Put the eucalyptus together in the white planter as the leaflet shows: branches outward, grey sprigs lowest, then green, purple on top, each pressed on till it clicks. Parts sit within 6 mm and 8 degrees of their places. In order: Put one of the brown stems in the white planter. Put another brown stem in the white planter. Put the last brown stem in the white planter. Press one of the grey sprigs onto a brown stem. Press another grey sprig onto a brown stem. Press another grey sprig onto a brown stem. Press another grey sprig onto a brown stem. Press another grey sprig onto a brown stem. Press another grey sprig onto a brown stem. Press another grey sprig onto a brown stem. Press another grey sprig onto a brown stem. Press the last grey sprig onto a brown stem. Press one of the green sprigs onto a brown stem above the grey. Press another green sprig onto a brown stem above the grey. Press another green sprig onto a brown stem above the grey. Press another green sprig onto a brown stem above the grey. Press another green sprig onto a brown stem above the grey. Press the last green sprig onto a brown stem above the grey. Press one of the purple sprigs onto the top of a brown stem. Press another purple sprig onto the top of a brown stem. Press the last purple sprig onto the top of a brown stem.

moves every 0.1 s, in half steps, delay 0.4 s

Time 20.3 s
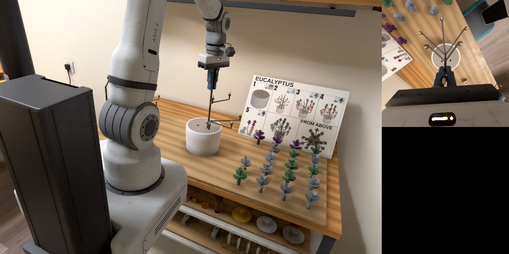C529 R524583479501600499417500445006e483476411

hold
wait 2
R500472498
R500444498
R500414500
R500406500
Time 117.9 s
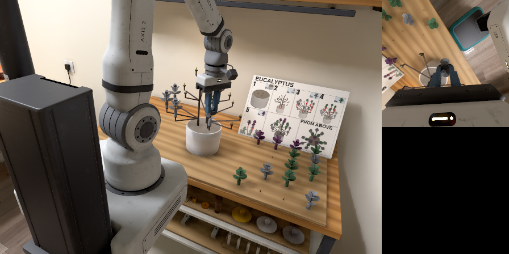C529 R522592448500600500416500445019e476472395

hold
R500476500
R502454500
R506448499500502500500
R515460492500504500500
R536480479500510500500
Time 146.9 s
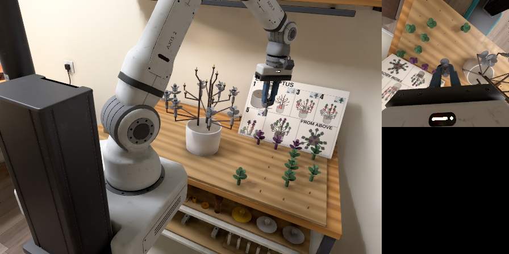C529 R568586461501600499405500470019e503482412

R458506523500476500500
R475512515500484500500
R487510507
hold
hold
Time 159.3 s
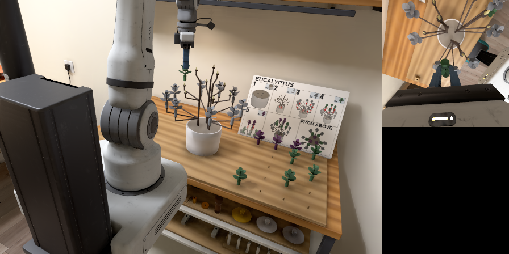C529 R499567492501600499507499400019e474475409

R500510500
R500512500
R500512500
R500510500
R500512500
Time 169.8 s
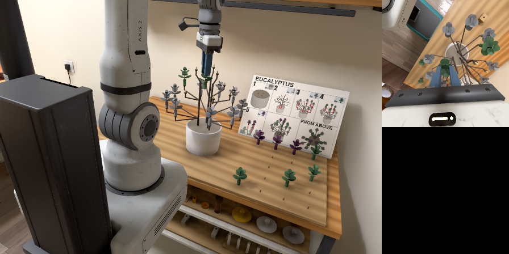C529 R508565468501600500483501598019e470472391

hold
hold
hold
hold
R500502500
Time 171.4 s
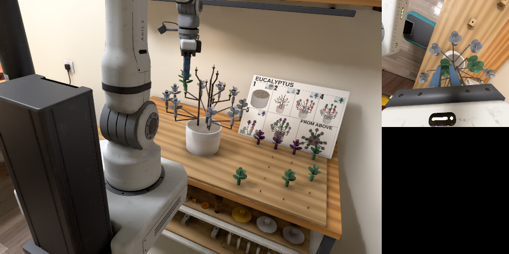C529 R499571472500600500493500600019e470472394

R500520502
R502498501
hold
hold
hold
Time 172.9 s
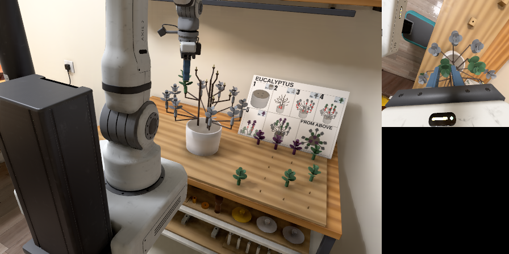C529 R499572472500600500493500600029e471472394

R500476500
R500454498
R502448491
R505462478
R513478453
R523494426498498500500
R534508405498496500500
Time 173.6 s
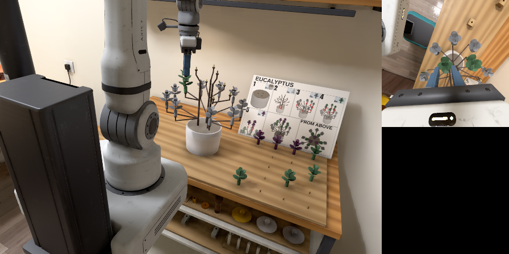C529 R499565472500600500493500600029e469472390

R545518398500496500500
R555532404500496500500
R562546410
R568562423498496499500
R569572436
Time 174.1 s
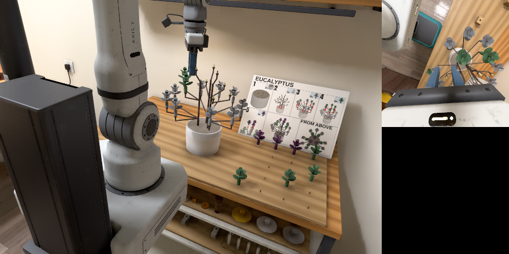C529 R506564454499600500491500600029e463472378

R569582446498496499500
R568588452
R568592460
R568594469500498498500
R567596473500496498500
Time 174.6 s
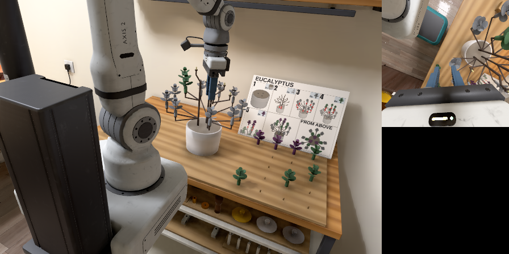C529 R523579436499600500488500599029e464472383

R565600478
R562602483
R557606488500498498500
R547604490
R537600493
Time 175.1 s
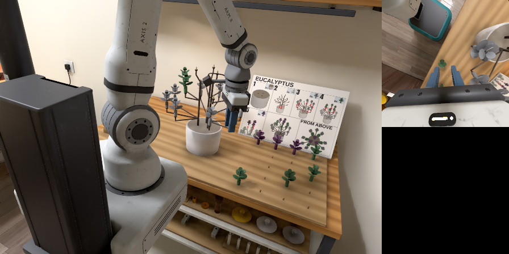C529 R539603428499600500486500599029e487474396

R524582496
R512560499
R504530501
R500512500
hold
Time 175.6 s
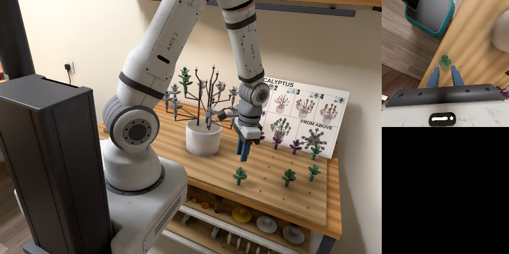C529 R550627426499600500485500599029e513485407

hold
hold
R500508500
R500518500
R500528500
R500532500
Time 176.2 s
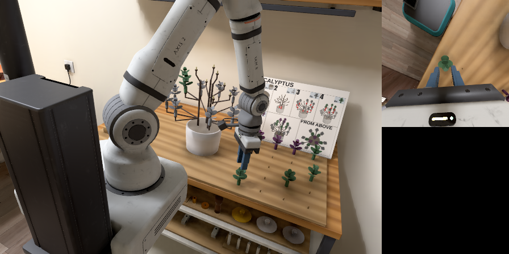C529 R551631426500600500485500599029e516488409

R500528500
R500522500
R502512500
R500506500
hold
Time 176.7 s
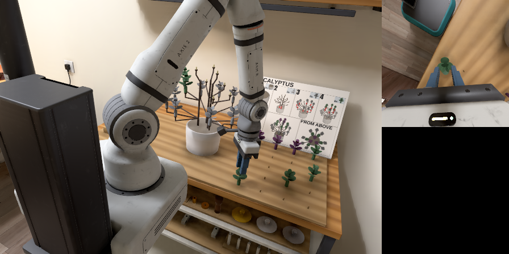C529 R550638426500600500485500599029e522492411

hold
R500500500500500500471
hold
hold
hold
R500500500
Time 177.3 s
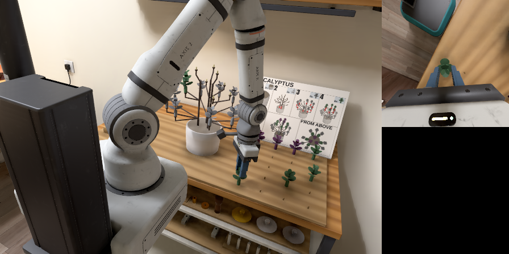C529 R551639426500600500485500599027e523493412

hold
hold
R500488500
R500472500
R500444500
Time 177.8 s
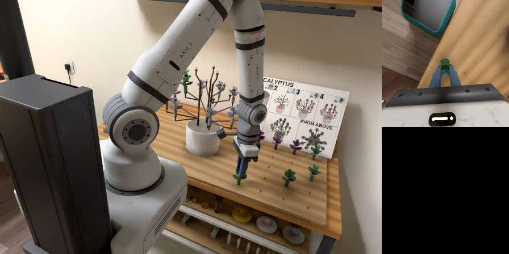C529 R551639426500600500485500599019e523493412

R498420500
R500398502500498500500
R501388504
R503384512500496502500
R505384519500494502500
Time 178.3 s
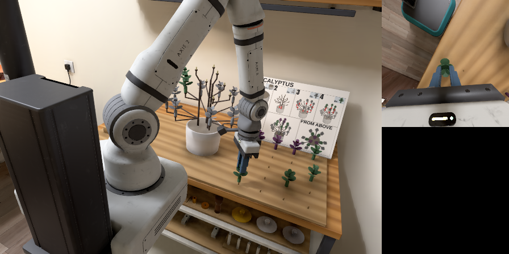C529 R551629426500600500485500599019e515486408

R508388531499492502500
R511392543498488500500
R512400559500484500500
R513406569500480500500
R511414580500478502500
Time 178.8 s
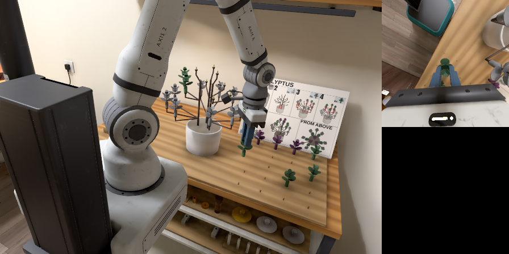C529 R551603428500600500482500598019e494476399

R508422589500474502500
R501430597500472500500
R496436600500470500500
R488442602502470500500
R482446601502468500500
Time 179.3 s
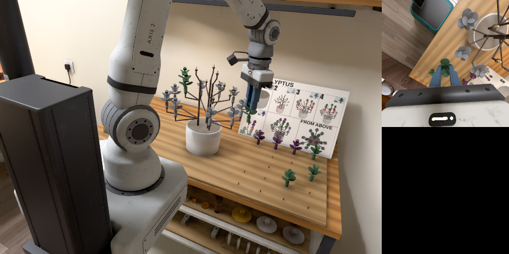C529 R554579445500600499467501594019e487475399

R472450602502466500500
R461454602500466500500
R450460599500466502500
R444466596500464502500
R434474593502464500500
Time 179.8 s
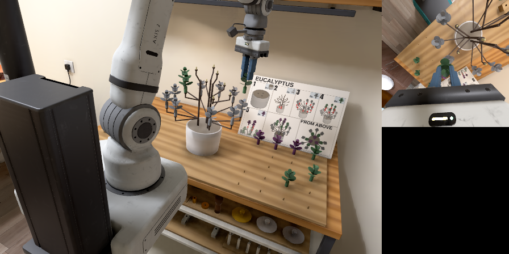C529 R551564470500600499443501582019e489476408

R427482588502466500500
R425496578500470500500
R428512565500474502500
R442536549500480502500
R459550533502486501500
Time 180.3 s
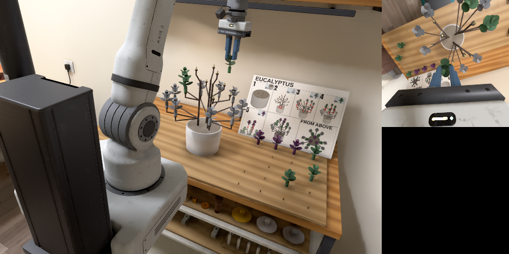C529 R537555494501600499421501561019e487479418

R477556516500492500500
R489550507
R498530500
R500512500
hold
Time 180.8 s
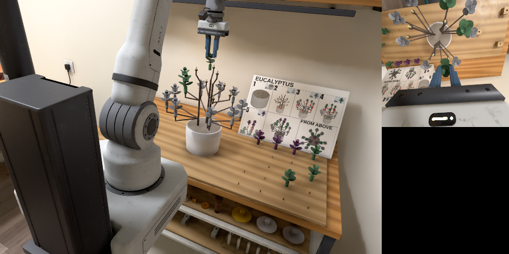C529 R522562507500600499411501546019e485481425

hold
R500500500
R500504502
R500506502
R500508500
R500510500
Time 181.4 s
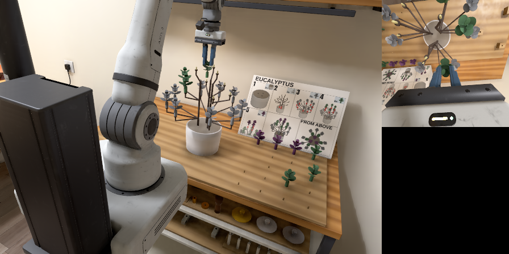C529 R521567508501600499411501545019e485482426

R500512500
R500512500
R500512500
R500510498
R500510498
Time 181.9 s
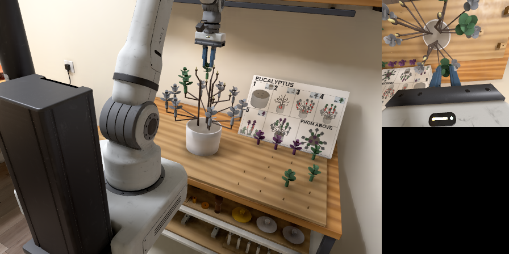C529 R521570508501600499411501545019e486482427

R500512500
R500516500
R500520500
R500500500500500500500
hold
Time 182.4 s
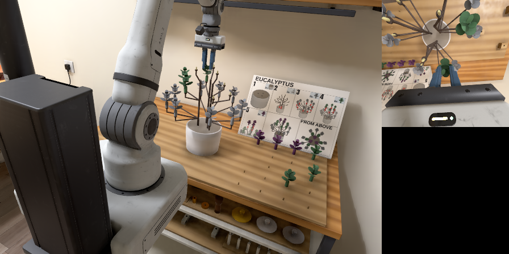C529 R521572508501600500411501545019e486483427

hold
R500500500500500500500
hold
hold
R502500500500500500510
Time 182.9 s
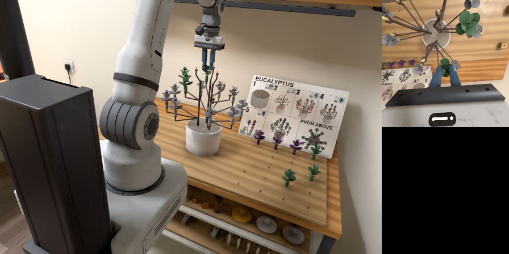C529 R521572508501600500411501545019e486483427

R501500498
hold
hold
hold
hold
R500476500
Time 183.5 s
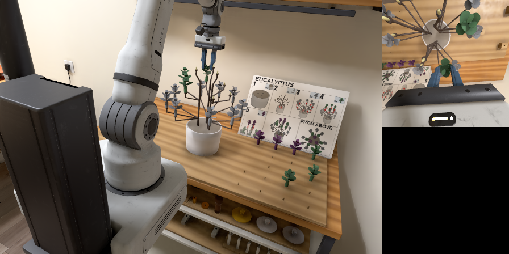C529 R521572508500600499411501545029e486483427

R500452500
R505446495
R515462486
R538480472500504500500
R561494454500506500500
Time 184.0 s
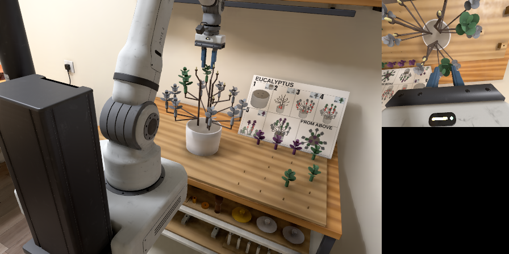C529 R521566508501600499411501545029e485482426

R578508440500508500500
R586520433500508500500
R587536435498510500500
R584548438498508500500
R580560439500508500500
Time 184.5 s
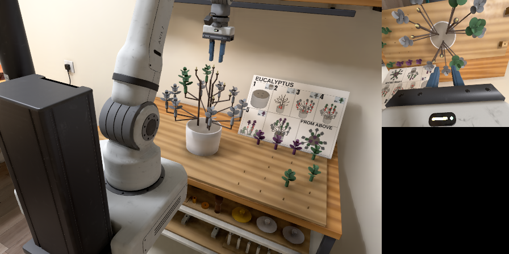C529 R532563499500600500412501548029e488480421

R576566442500508498500
R574570442500508498500
R573572445500508498500
R573572445500508500500
R572570443500506500500
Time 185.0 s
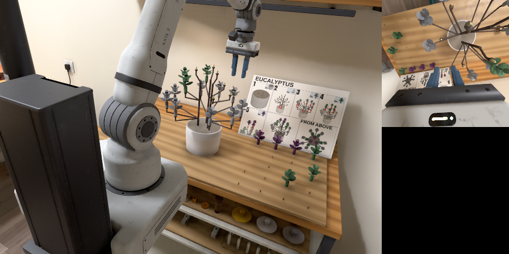C529 R553575484500600499416500555029e497482419

R574568442500506498500
R577568444500508498500
R577566444500508498500
R576566442500508500500
R576564440500508500500
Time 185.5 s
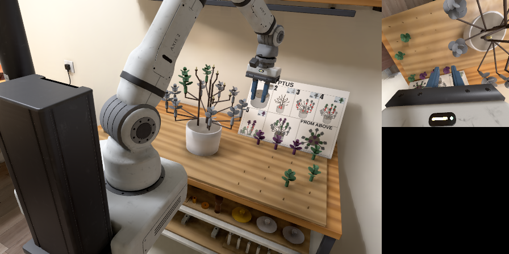C529 R572593470500600499420500560029e510488420

R578562440500508500500
R580560441500508498500
R580560441500508498500
R580560439500508498500
R580558439500508500500
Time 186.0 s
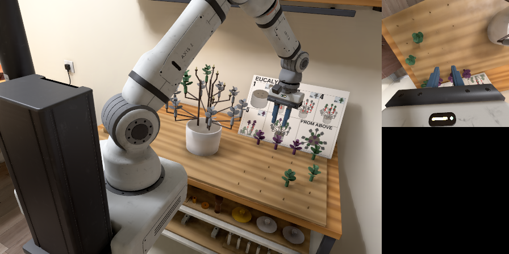C529 R593611454499600499424500566029e526497418

R578554441500508500500
R571550445500508498500
R555540457
R538528470500504498500
R519514485
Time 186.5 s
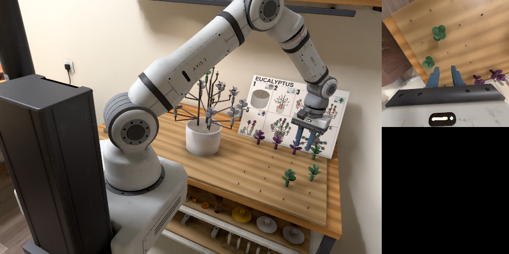C529 R614626440499600499429500571029e542511414

hold
hold
R500498500
hold
R500504500
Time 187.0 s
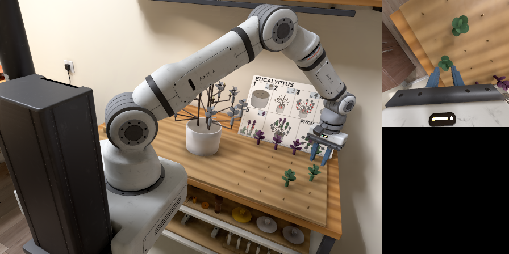C529 R620631435499600499431500572029e548519411

R500514500
R500524500
R500532500
R498532500
R498526500
R500516500
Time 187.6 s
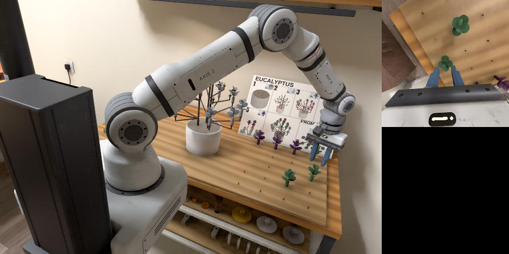C529 R620633435500600499431501572029e549520411

R500508500
hold
R500500500
R500500500500500500471
hold
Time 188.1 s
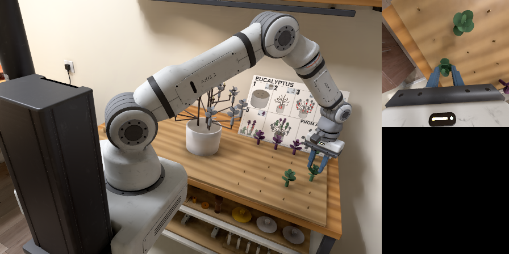C529 R620639435500600499431501572029e551523412

hold
hold
hold
hold
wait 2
R500488500
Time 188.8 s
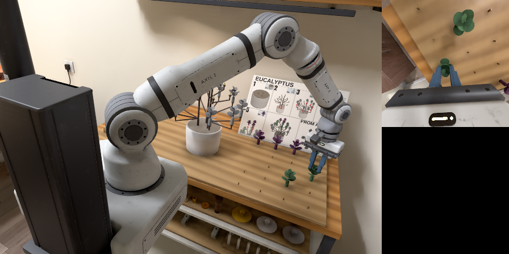C529 R620639435500600499431501572019e551523412

R498472500
R495442503500498500500
R486422510
R471406524500496500500
R452406539500494500500
R438410550500492500500
R430420557500492502500
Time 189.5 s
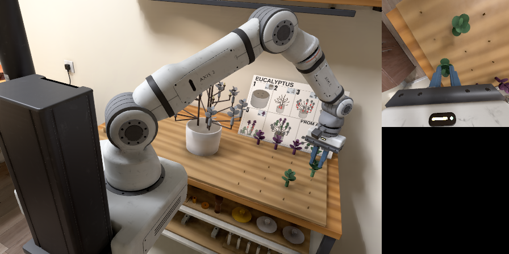C529 R619629436500600499430501572019e547517411

R426428560500492502500
R423434562500490502500
R421438563500490500500
R419440565500490500500
R419440565500490502500
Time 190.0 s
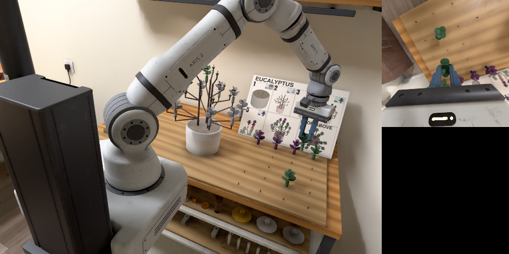C529 R602607449500600499426501567019e532501414

R419440565500490502500
R419438563500490502500
R421436563500490500500
R423432562500490500500
R425430562500490502500
